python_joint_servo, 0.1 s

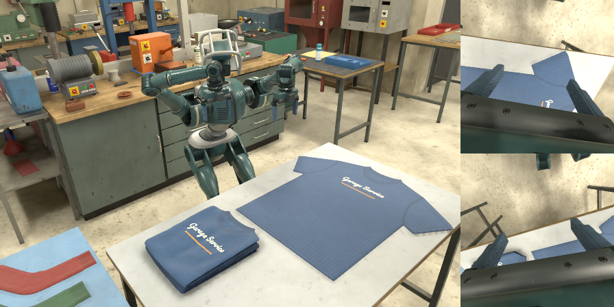R joints 156 45 -121 103 -44 102 -130, 351 -224 1102, 0 0 -100, 0 100 0, 110. L joints 132 15 -109 71 -50 97 -128, 477 66 1066, 0 0 -100, 0 100 0, 110. Torso joints 252. Base. Camera 1668 -978 1724, -75 46 -48, 54 84 -4
right.servo_j([2.730, 0.789, -2.109, 1.790, -0.764, 1.776, -2.277])
right.gripper.move(0.110)
left.servo_j([2.298, 0.260, -1.909, 1.247, -0.874, 1.693, -2.232])
left.gripper.move(0.110)
torso.move(0.252)
base.move(0.000, 0.000, 0.000)

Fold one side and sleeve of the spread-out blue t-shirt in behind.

right.servo_j([2.729, 0.787, -2.109, 1.789, -0.763, 1.775, -2.277])
left.servo_j([2.297, 0.260, -1.909, 1.246, -0.874, 1.693, -2.234])
base.move(0.005, -0.015, 0.019)
